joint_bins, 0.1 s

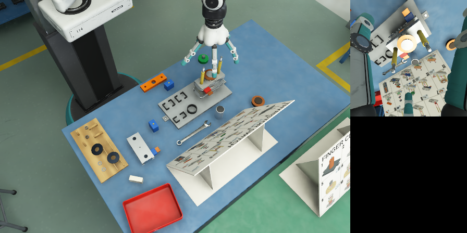R joints -26 31 93 -5 49 35, 605 251 225, 12 -1 -99, 99 -10 13, 158, tips 0 -91 147, 113 -37 129, 53 73 146, -53 73 147, -110 -36 132. Torso joints 723. Base. Camera 1035 -326 1025, -36 33 -87, 67 74 0

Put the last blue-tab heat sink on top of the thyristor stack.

130 126 128 131 131 128 243 128 131 128 128 128 128 126 126 128 130 126 128 128 128 128 128 128 128 128
